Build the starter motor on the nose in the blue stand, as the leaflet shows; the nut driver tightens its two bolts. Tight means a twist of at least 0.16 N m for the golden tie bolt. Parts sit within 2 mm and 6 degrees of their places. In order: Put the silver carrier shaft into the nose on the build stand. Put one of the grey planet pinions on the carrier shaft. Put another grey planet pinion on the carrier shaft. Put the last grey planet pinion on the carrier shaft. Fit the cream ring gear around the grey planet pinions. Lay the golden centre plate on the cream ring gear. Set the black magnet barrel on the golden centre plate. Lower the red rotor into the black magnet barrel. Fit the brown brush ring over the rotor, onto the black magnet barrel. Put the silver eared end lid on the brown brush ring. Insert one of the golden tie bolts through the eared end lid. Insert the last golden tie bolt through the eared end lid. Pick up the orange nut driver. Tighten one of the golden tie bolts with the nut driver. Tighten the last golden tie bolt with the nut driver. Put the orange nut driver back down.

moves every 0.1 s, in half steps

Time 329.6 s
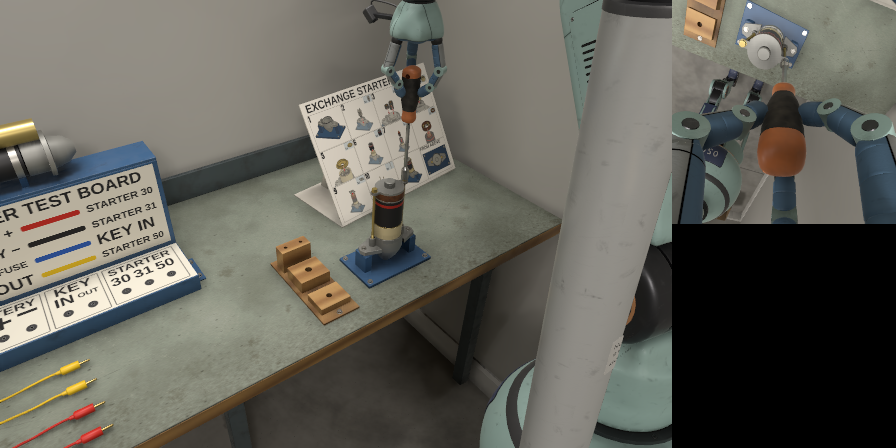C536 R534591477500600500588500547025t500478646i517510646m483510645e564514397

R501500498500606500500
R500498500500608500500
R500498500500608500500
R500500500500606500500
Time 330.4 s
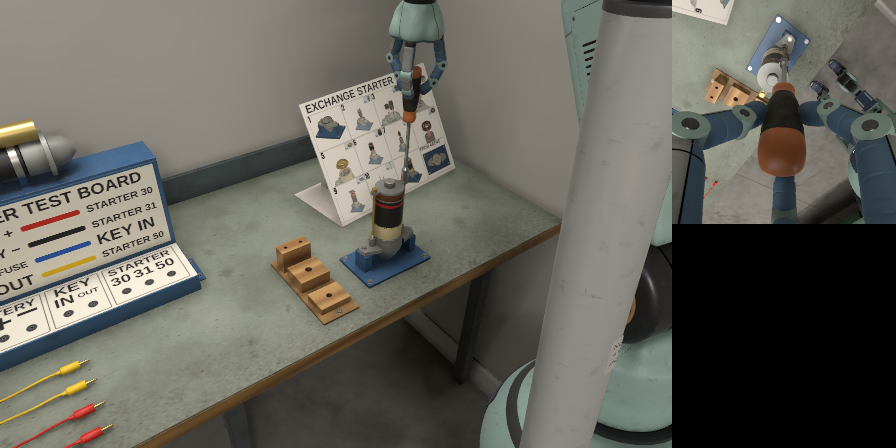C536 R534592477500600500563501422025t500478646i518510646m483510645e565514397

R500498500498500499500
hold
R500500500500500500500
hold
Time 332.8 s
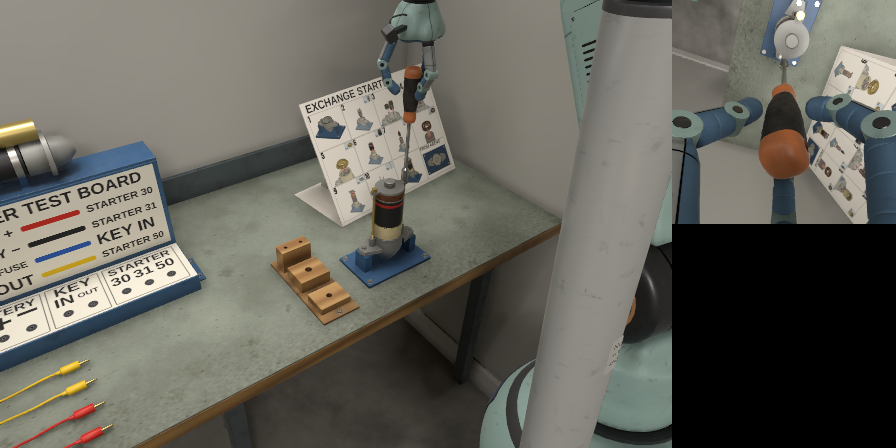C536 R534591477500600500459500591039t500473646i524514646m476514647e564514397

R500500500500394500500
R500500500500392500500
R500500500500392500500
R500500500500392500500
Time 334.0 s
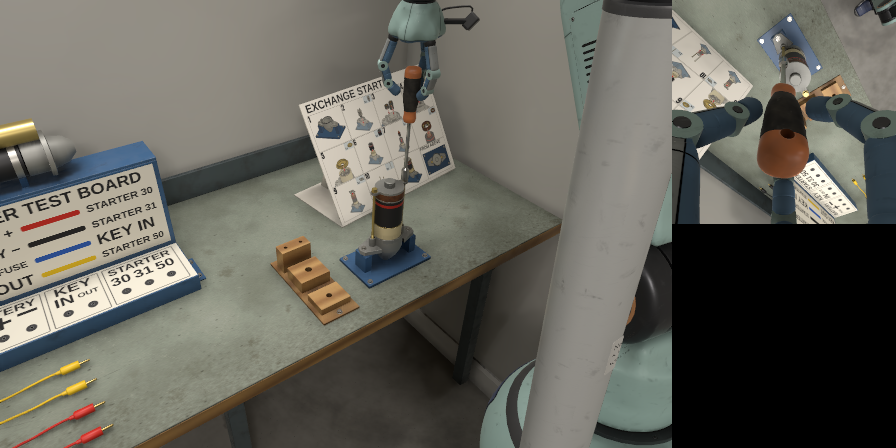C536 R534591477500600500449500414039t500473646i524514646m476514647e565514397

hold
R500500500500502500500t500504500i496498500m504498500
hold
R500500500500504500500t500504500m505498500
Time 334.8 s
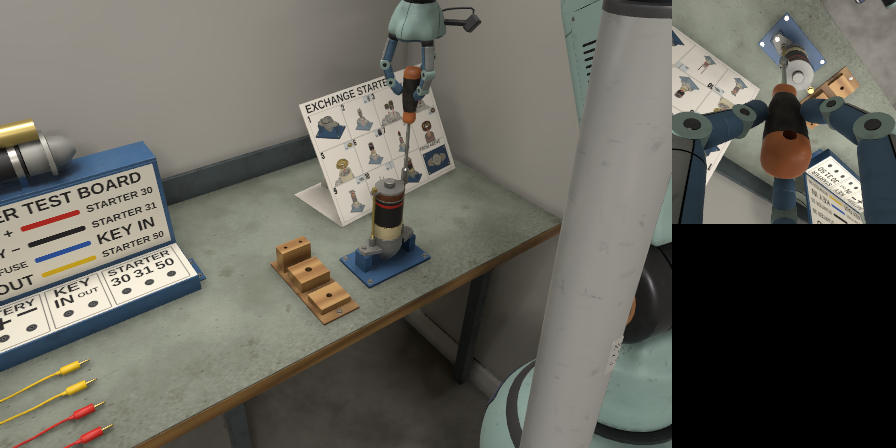C536 R534591477500600500433500426029t500477647i520512647m481511647e565514397

R500500500498598499500t500517492i479488488m522487487
R500500500498604499500t500519491i477487486m523487485
R500500500500608500500t500518491
R500498500500608500500m522487486
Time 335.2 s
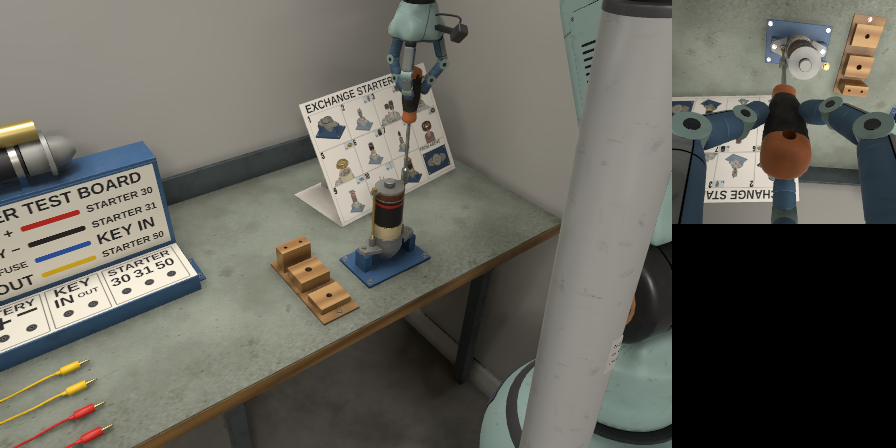C536 R534592477500600500400500493026t500479646i519510646m483511646e564514397

R500498500500608500500
R500498500500608500500
R501498498500608500500
R500498500500606500500
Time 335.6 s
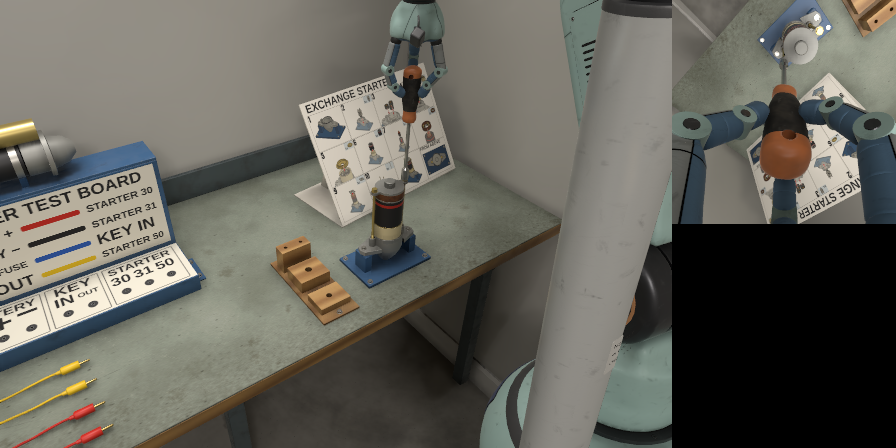C536 R534592476500600500426500568026t500479646i519510646m483511646e565514397

R500498500500606500500
R500500500500606500500
R500500500500608500500
R500500500500608500500
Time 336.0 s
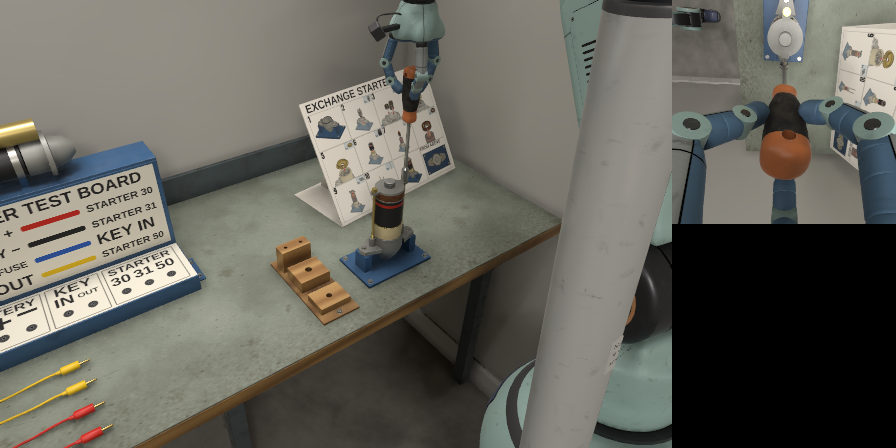C536 R534592477500600500497500600026t500479646i519510646m483511646e564514397

R500500500500606500500
R501498498499608502500
R502498499499608502500
R502500501500606500500i477488487m521486487
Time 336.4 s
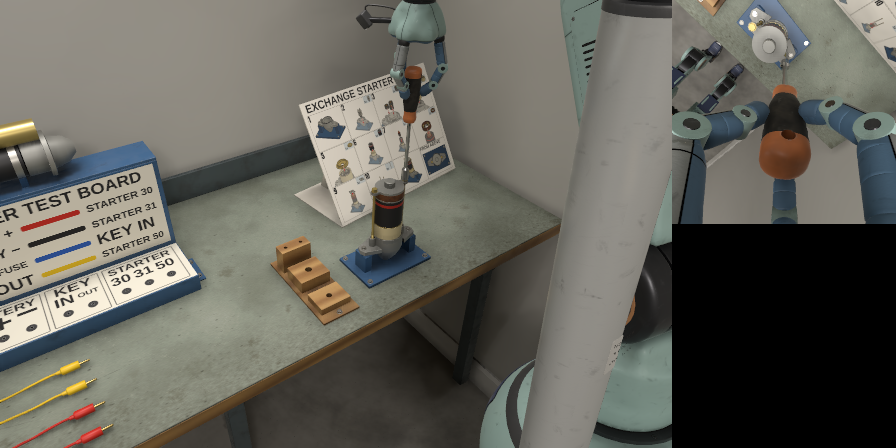C536 R535592476499600500570500572026t500479646i519510646m483511646e565514397

R500500500500610500500
R498500499500608500500
R500500500500606500500
R500500500498606499500
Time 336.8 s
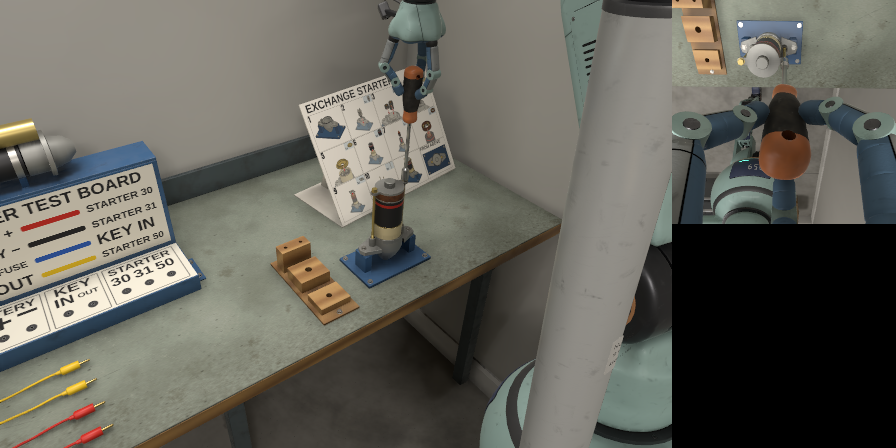C536 R534592477500600500600500499026t500479646i519511646m483510646e565514397

R500498500498606499500
R500500500500606500500
R500500500500600500500
R501498498500564500500
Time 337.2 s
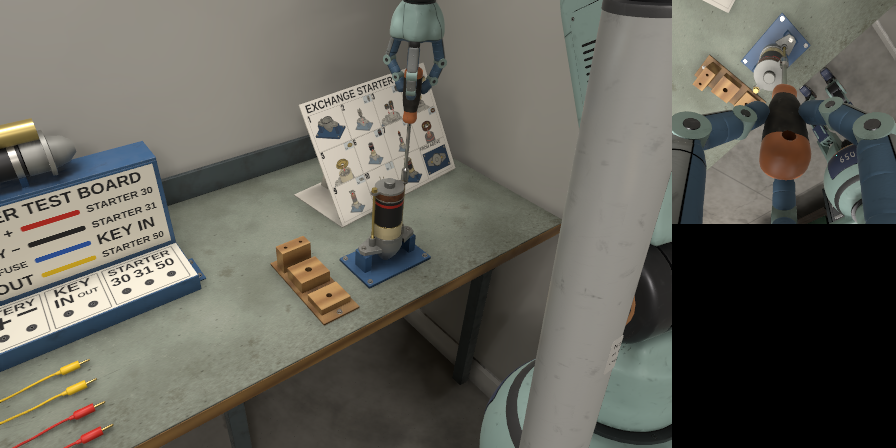C536 R535592477500600500570500428026t500479646i519511646m483510646e565514397

R500500500500522500500
hold
hold
R500498500500498500500t500513494i483490491m516489491
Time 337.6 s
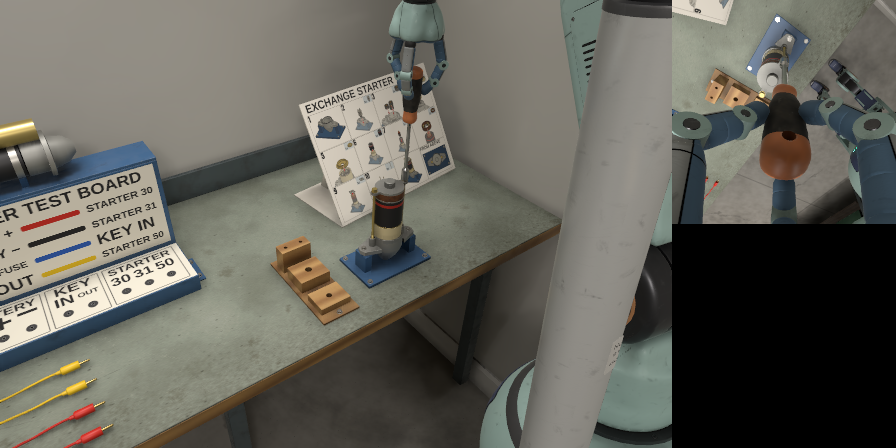C536 R535592477500600500562500422026t500479646i519511646m483510646e565514397

R500498500500492500500t500505498i494497497m506496497
R500500500500472500500t500499500i501500500m499501500
R500500500500448500500t500497500i503502500m498502500
R500500500500420500500t500496500i503502500m497502500
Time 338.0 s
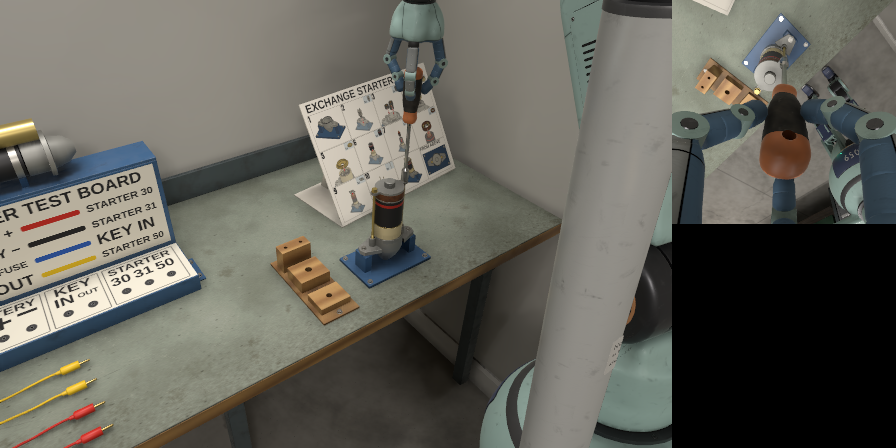C536 R534592477500600500573500432030t500477646i521512646m481511646e565514397

R500500500500398500500
R500500500500392500500m497502500
R500500500500390500500t500499500i501501500m497501500
R500500500500388500500m498501500
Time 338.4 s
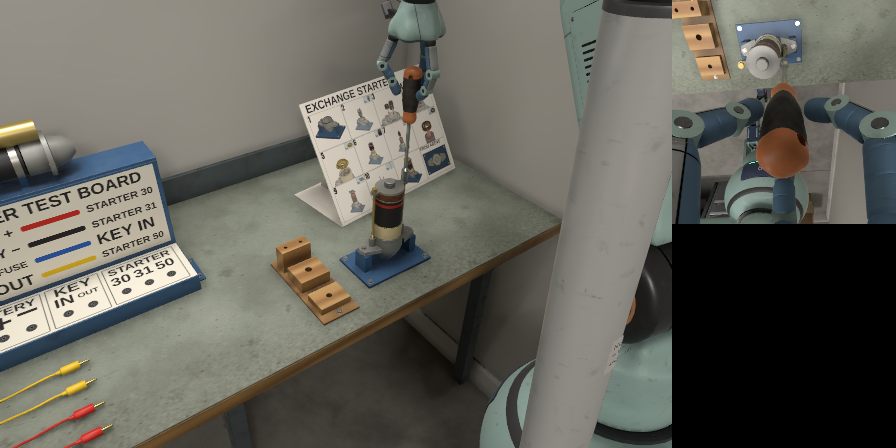C536 R534592477500600500599500510037t500473646i523513646m477513646e564514397

R500500500500390500500t500499500
R500500500500388500500
R500500500500388500500i501500500
R500500500500390500500m499500500
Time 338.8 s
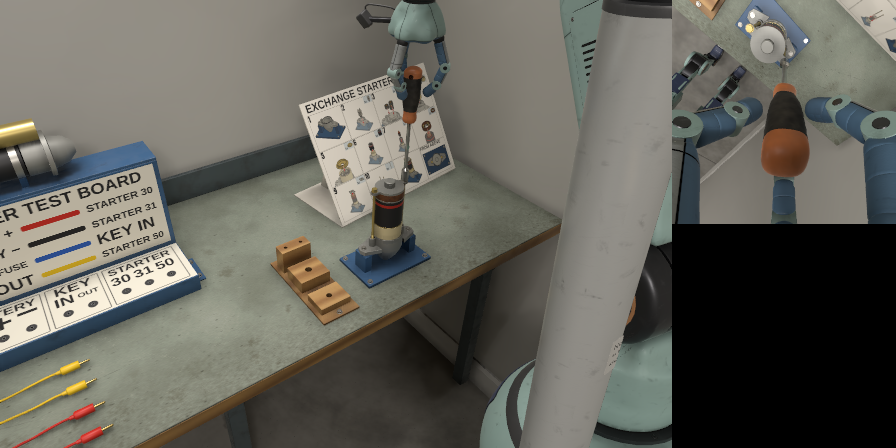C536 R534592477500600500559500581038t500473646i524514646m476514646e564514397

R500500500500390500500
R500500500500390500500
R500500500500388500500
R500500500500388500500
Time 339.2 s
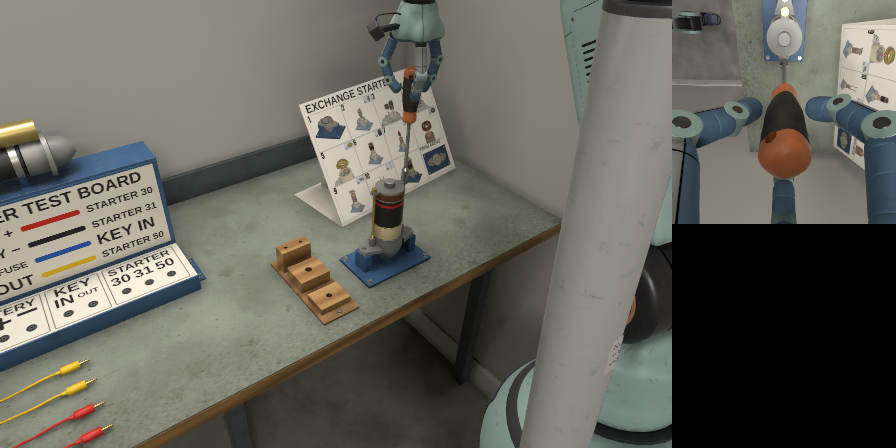C536 R534592477500600500491500600039t500472646i524514646m476514646e564514397

R500500500500390500500
R500500500500390500500
R500500500500390500500
R500500500500388500500
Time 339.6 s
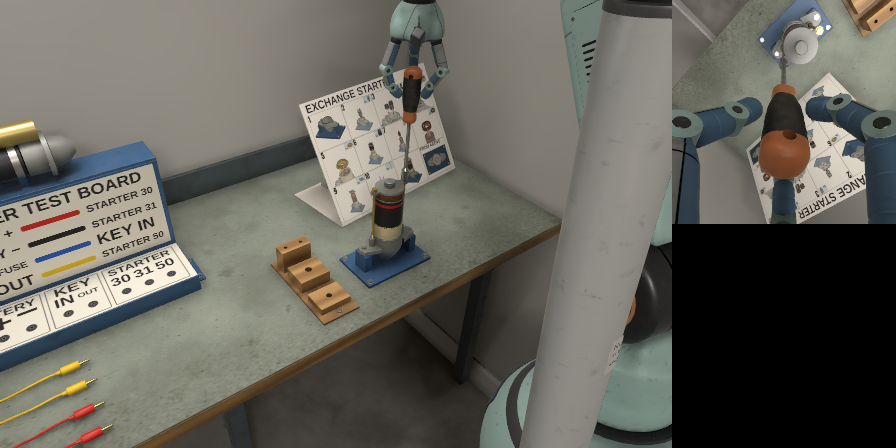C536 R534592477500600500414500551039t500472646i524514646m476514646e565514397

R500500500500390500500
R500500500500388500500
R500500500500388500500
R500500500500388500500
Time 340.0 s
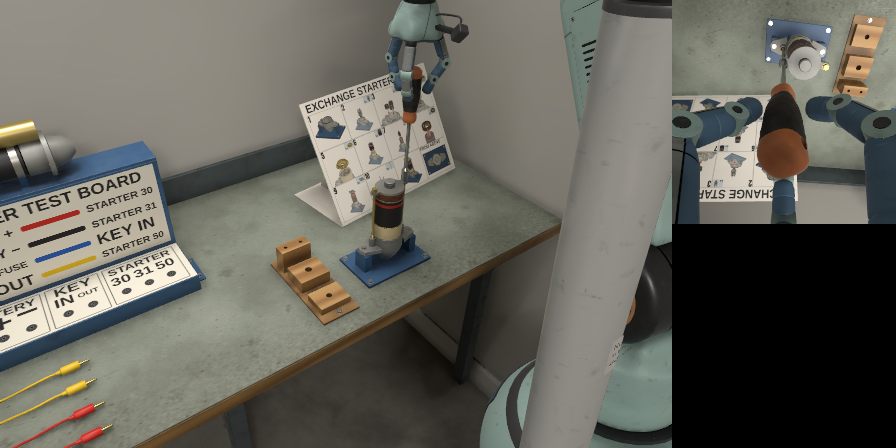C536 R534592477500600500404500472039t500472646i524514646m476514646e565514397

R500500500500388500500
R500500500500388500500
R500500500502398501500
R500500500502434501500
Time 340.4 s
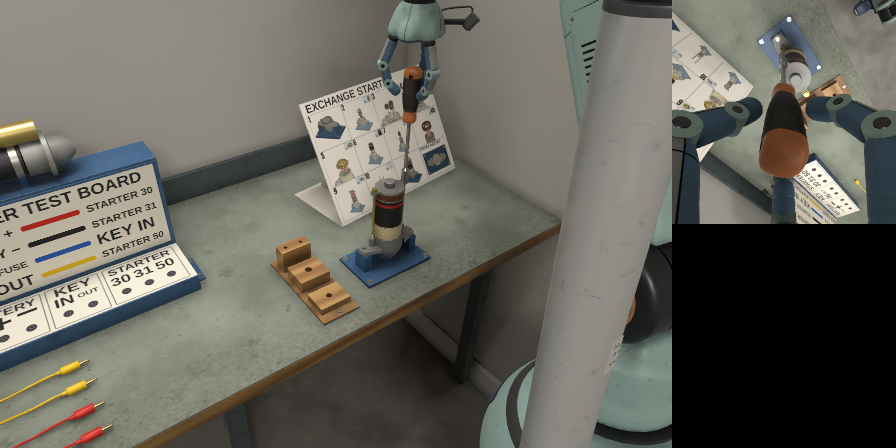C536 R534592477500600500456500410039t500472646i524514646m476514646e565514397

hold
R500500500500496500500
hold
hold
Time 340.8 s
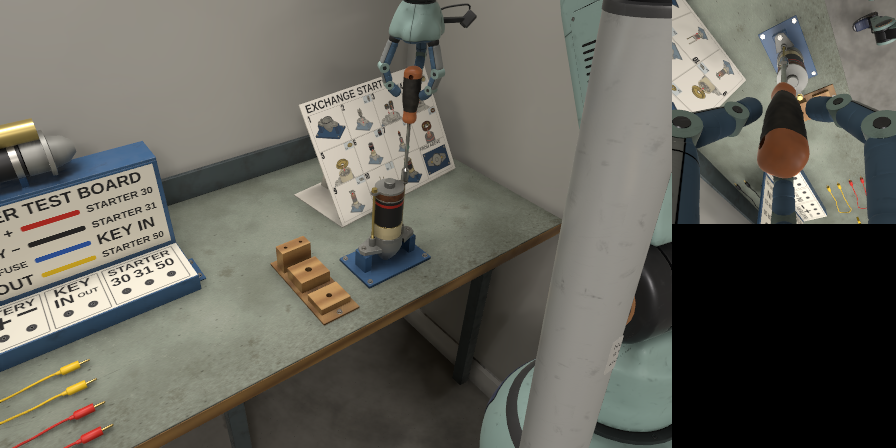C536 R534592477500600500465500406039t500472646i524514646m476514646e565514397

R500500500500502500500t500504500i496498500m504498500
R500500500500504500500
Rm504498500
R500500500500506500500t500504500i496498500m504498500
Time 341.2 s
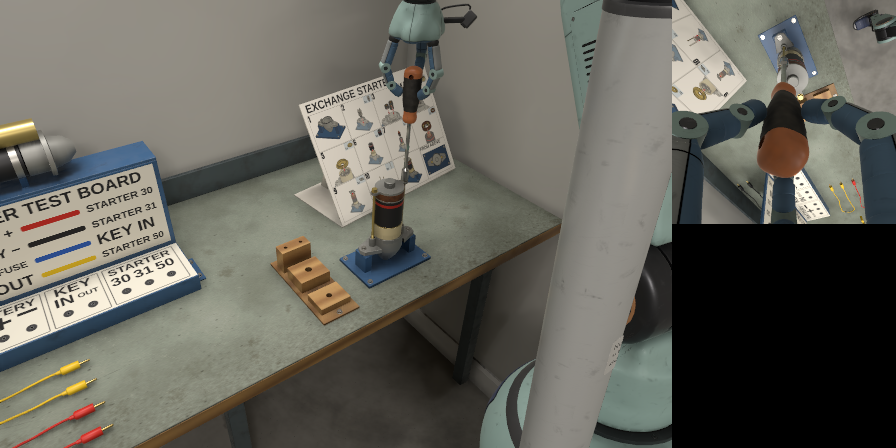C536 R534592477500600500463500407031t500476646i521512646m479512647e565514397

R500500500500526500500m504498500
R500500500500552500500t500501500i500501500m501500500
R500500500500578500500t500506497i492495496m509495495
R500500500498594499500t500513494i482490491m518489490
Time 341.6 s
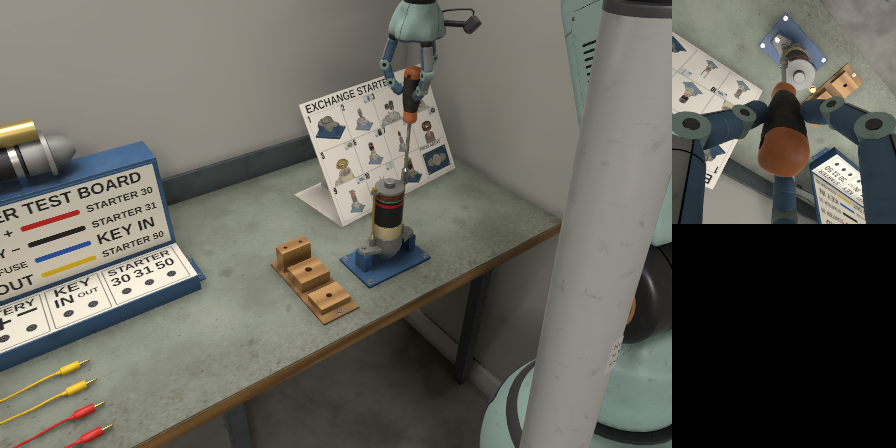C536 R534592477500600500426500433028t500478646i520511646m481511646e565514397

R500500500498604499500t500518491i476486486m523485485
R500498500500604500500i477488487m522486487
R501498498500604500500
R501498498500606500500
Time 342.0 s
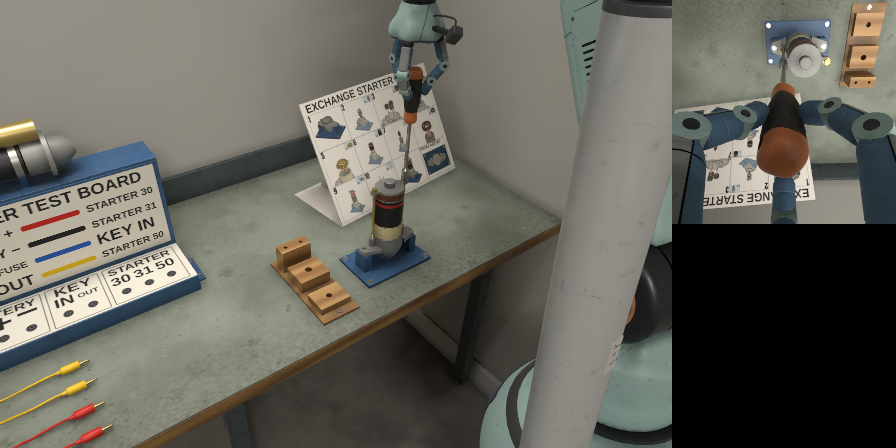C536 R534592476500600500400500504026t500479646i518510646m482511646e565514397

R500498500500606500500
R500498500500606500500
R500498500500606500500
R500498500500606500500
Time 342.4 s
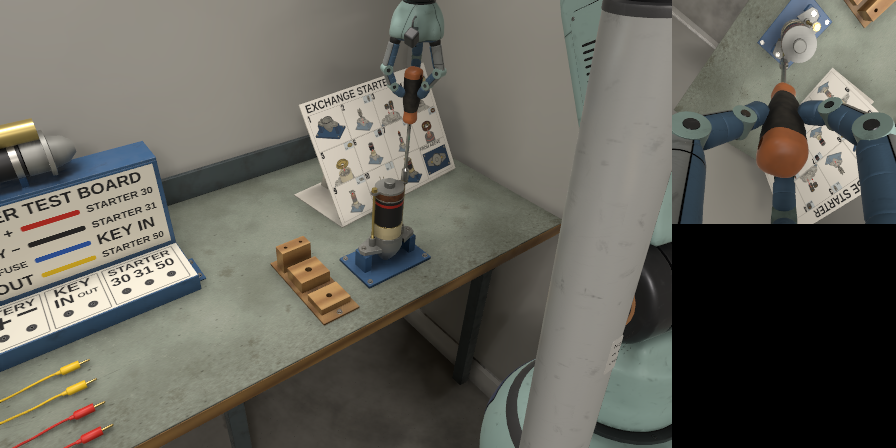C536 R534592476500600500427500568026t500479646i518510646m482511646e565514397

R500498500500604500500
R500500500500604500500
R500500500500606500500
R500498500499604502500
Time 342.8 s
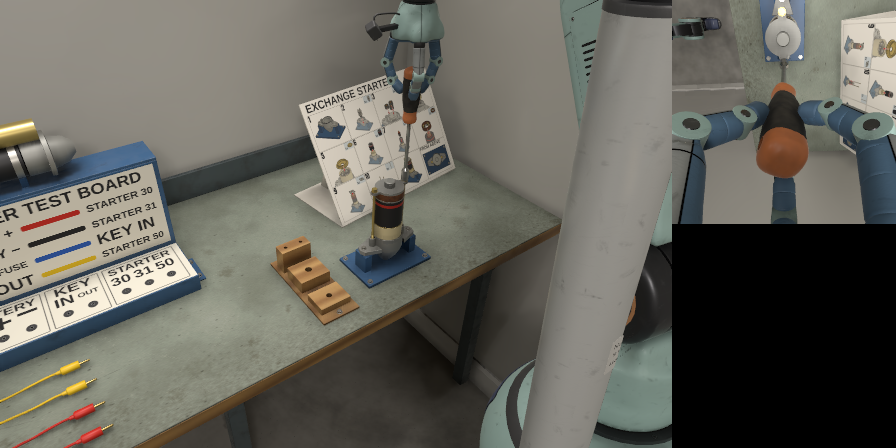C536 R534592477500600500506500600026t500479646i518510646m482511646e564514397

R500498500499606502500
R501500498500608500500
R501500498498606499500
R500498500500602500500
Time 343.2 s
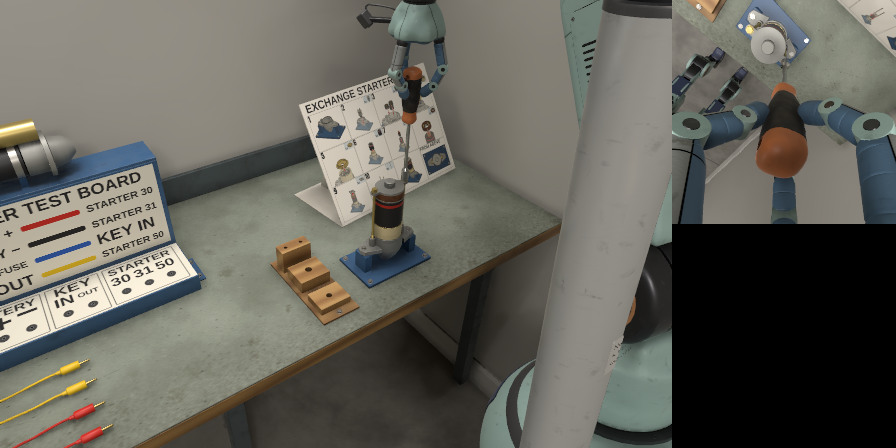C536 R534592476500600500576500565026t500479646i518510646m482511646e564514397

R500498500500582500500
R500500500500558500500
R500500500500548500500
R500498500500546500500
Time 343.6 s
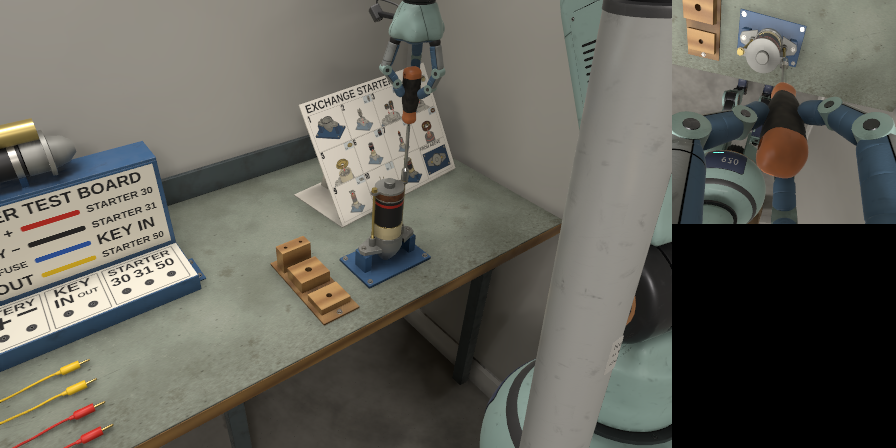C536 R534592477500600500597500526026t500479646i519510646m482511646e564514397

R500498500500544500500m521485487
R500498500500544500500
R500498500500546500500
R500500500500544500500i476491487m519484488
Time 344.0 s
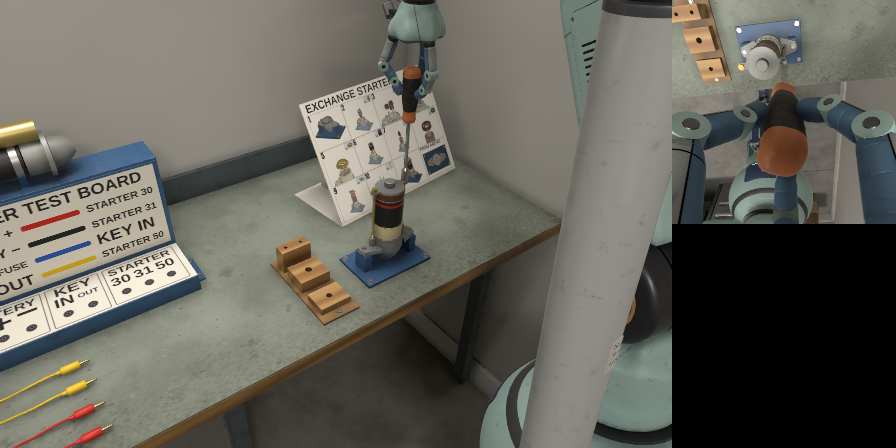C536 R534592477500600500600500493026t500479646i521508646m484512645e564514397

R501500498500534500500
R501498498500522500500i474493487m516482488
R500498500500516500500
R500500500500498500500i473494486m515481488
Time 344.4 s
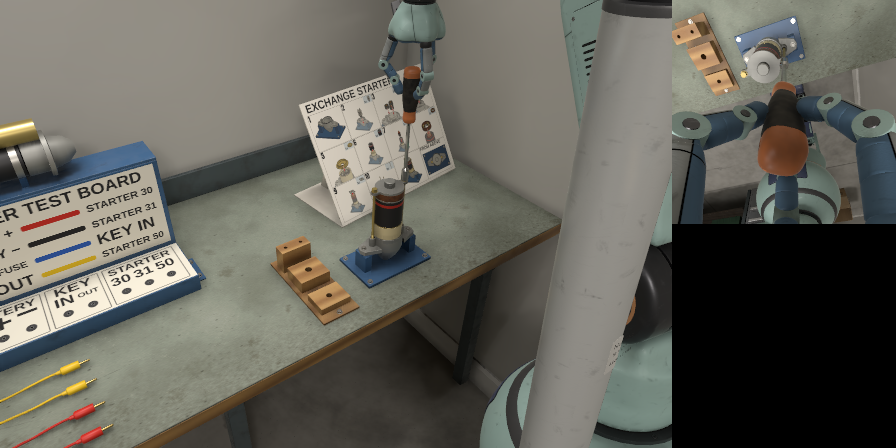C536 R534592477500600500598500478026t500479646i521507646m485512645e565514397

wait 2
Ri473494486m516481488
hold
Rt500513494i480495491m512487492
R500500500500500500500t500504499i494499498m504496498
R500500500500492500500t500499500i501500500m499500500
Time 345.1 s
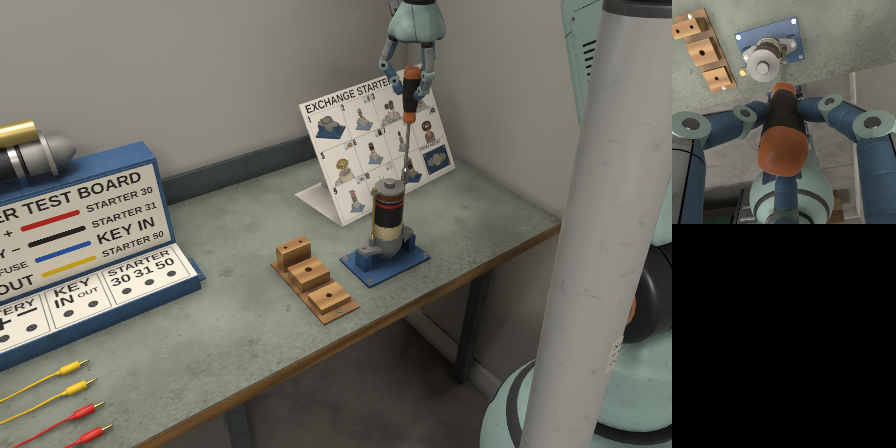C536 R535592476500600500598500483027t500478646i521508646m484512646e565514397

R500500500500472500500t500497500i503501500m497501500
R500500500500448500500t500496500i503501500m497501500
R500500500500428500500i502501500
R500500500500416500500t500499500i501501500m497501500
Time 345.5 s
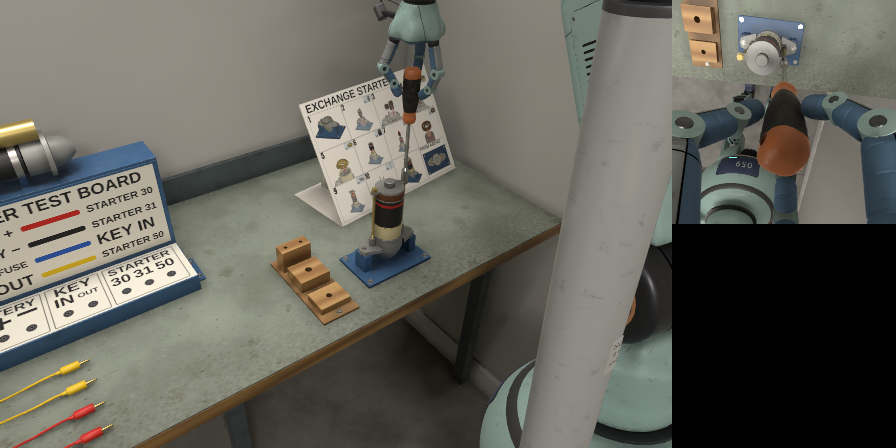C536 R535592476500600500596500527034t500474646i524510646m480514646e565514397

R500500500500410500500t500499500i500503500m496501500
R500500500500408500500t500499500
R500500500500410500500i500503500
R500500500500408500500t500499501m498500501
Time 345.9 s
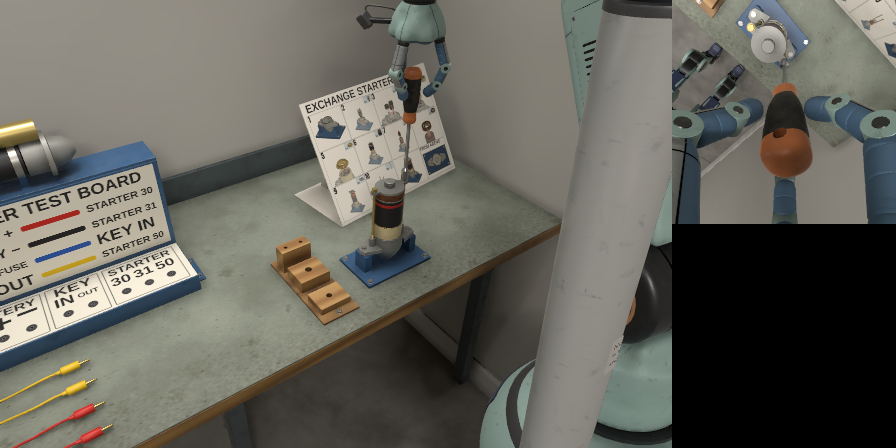C536 R535592476500600500558500582038t500473646i524513646m477514646e565514397

R500500500500410500500
R500500500500418500500
R500500500500450500500
hold
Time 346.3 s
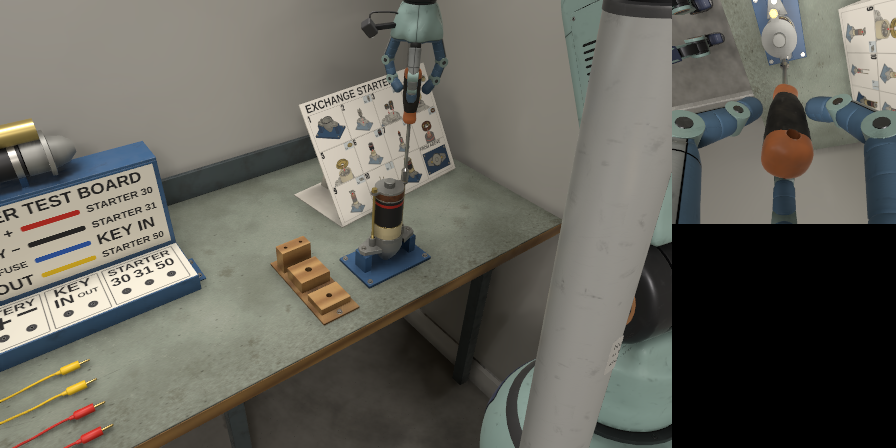C536 R535592476500600500514500599039t500472647i524514646m476514647e565514397

R500500500500498500500
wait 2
Rt500506500i496498501m505497500
hold
Rt500506499i496498500
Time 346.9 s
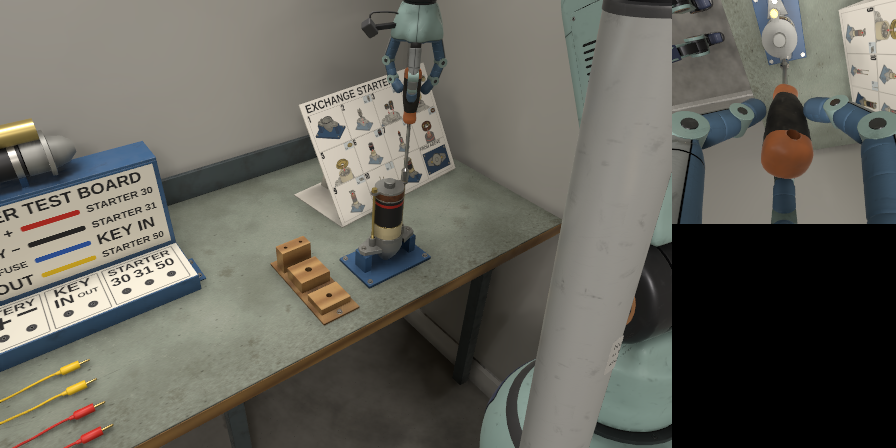C536 R535592476500600500514500599032t500477647i522512647m479513647e565514397

Rt500506500i495497500m505497500
Rt500501500i499499500m505497500
Rt500503498i495497497m505497497
Rt500508496i488493494m511493494
Rt500512494i484491492m514492492
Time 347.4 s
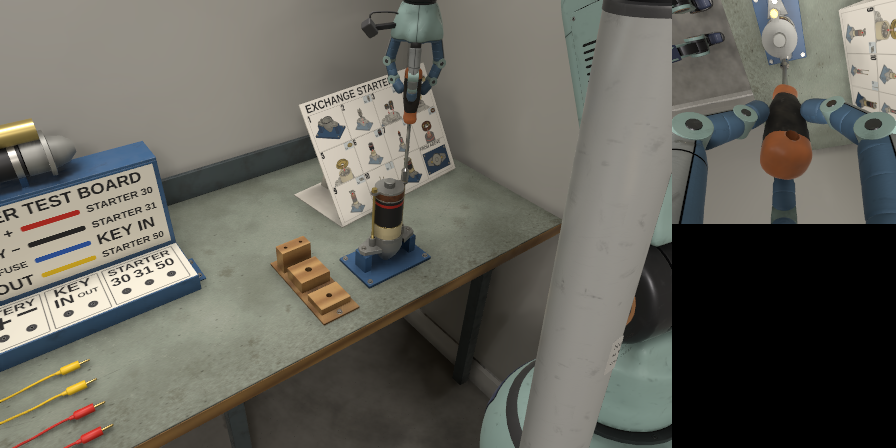C536 R535592476500600500514500599028t500479647i520511647m481511647e565514397

Rt500510496i488493495m511494495
R500498500
hold
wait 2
R500496500
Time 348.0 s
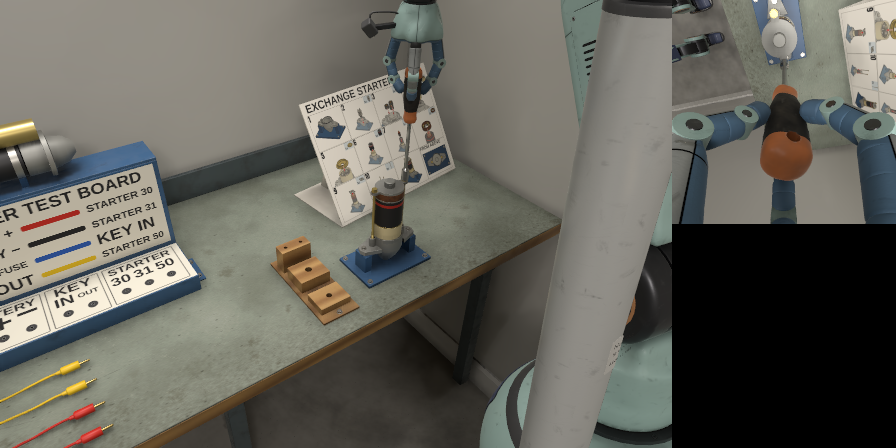C536 R534592476500600500514500599027t500480646i520511647m481510646e565514397

R500490500
R500484500
R500480500
R500472500
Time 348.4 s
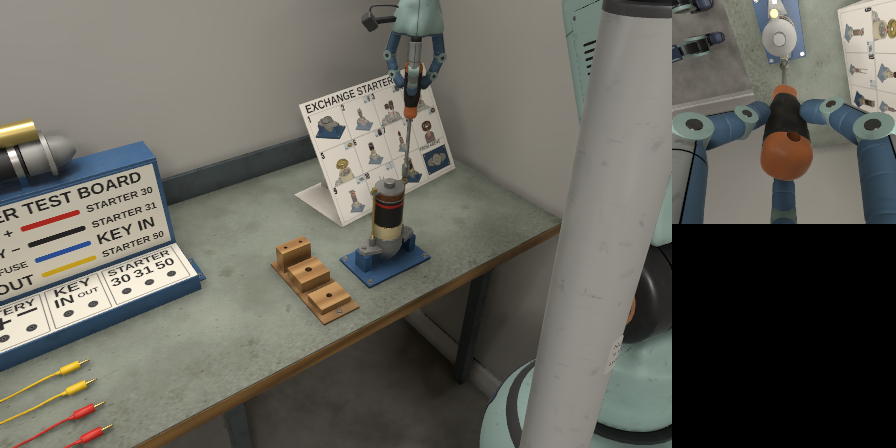C536 R534589476500600500514500599027t500480646i520511647m481510646e565513397

R497464497501496498500t500510496i486492494m513494494
R484454483501492496500t500511495i485491492m515493492
R467454465501488496500t500513494i483490491m516492491
R448474443502484494500m516492492
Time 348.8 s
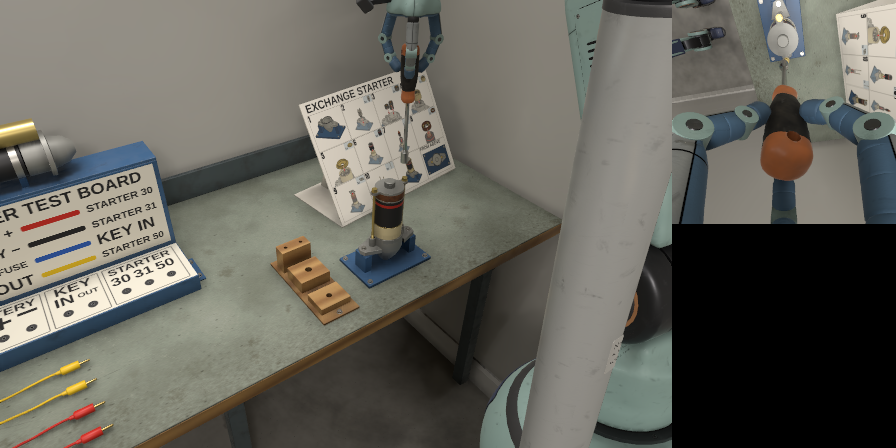C536 R531580473502600501509499600026t500480646i520511646m482510646e564512393

R434500428502482494500
R429522424504482495500
R430534427502482494500
R432542428502482494500
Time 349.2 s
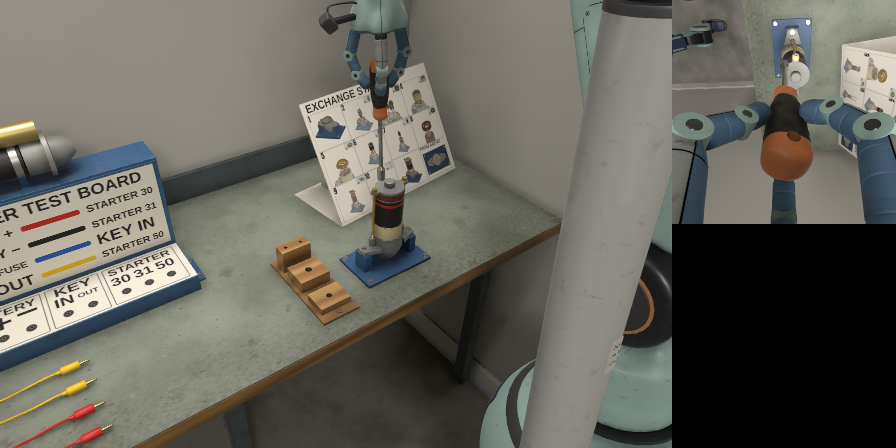C536 R517583457506600504495496600026t500480646i520511646m482511646e562509385

R433546430502482494500
R434550428501482496500
R437552431499482496500
R437556431500482494500
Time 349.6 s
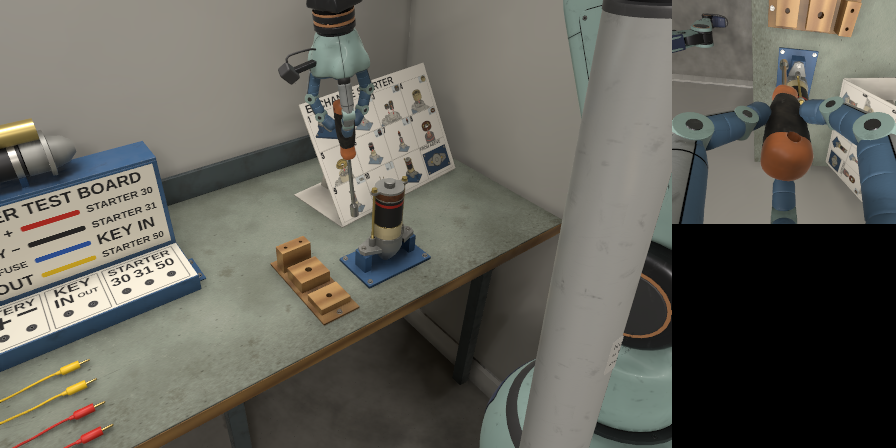C536 R503594441510599506481496598026t500480646i520511646m482511646e557509381

R440558436502482494500
R438562434500482494500
R440564434500482494500
R442566437500482494500
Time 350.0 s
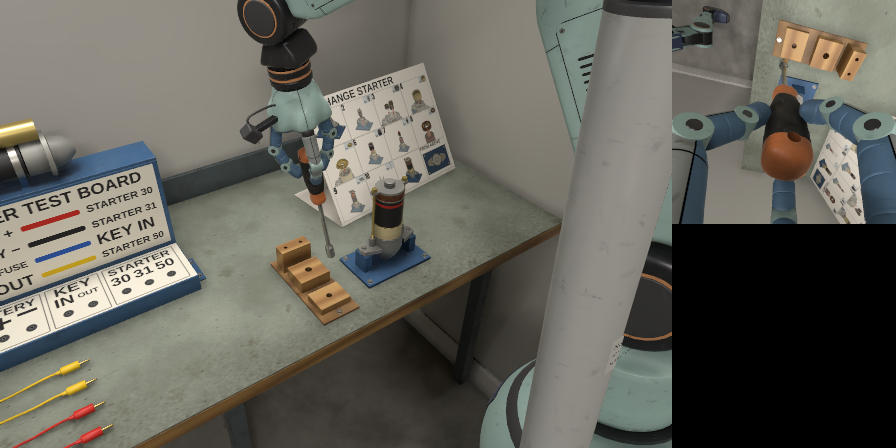C536 R490608427515599509467496594026t500480646i520511646m482511646e548512381

R443566439500482494500
R445570440500482494500
R449568445499484496500
R456566451499484496500
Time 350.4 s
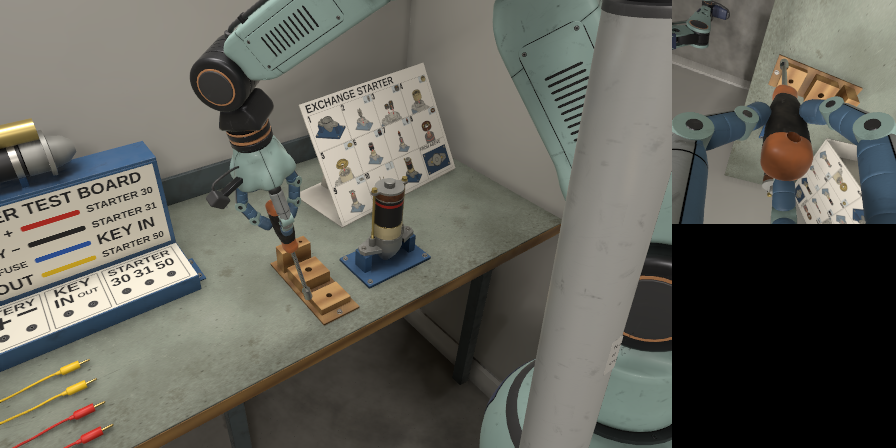C536 R478623414518598511455498589026t500480646i520511646m482511646e536518380

R464562460499486496500
R475556472499488496500
R483550480499492498500
R492538491501496498500
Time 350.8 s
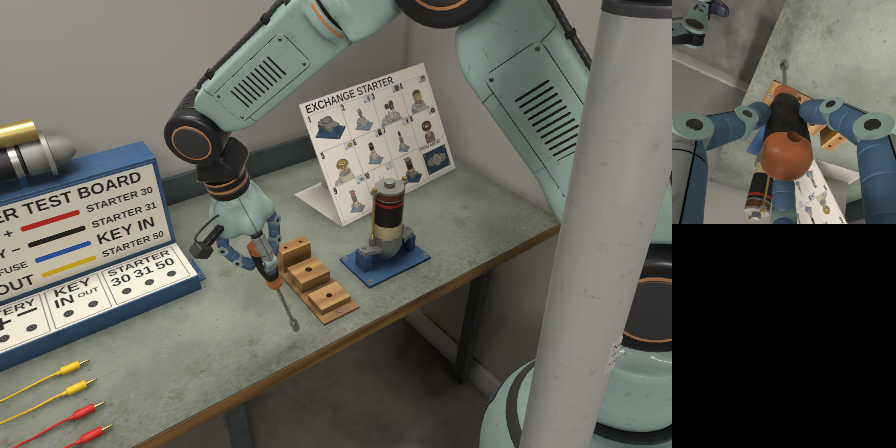C536 R472635408521597513447500585026t500480646i520511646m482511646e526525379

R499528498500498500500
R500516500
R502504501
hold
